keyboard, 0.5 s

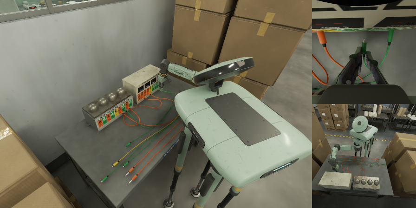R 71 880 1200, -7 100 7, 66 -1 75, 11. Base. Camera 952, 2 67 75, 100 -3 0

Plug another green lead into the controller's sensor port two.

> a7 f7 w5 q2 x11
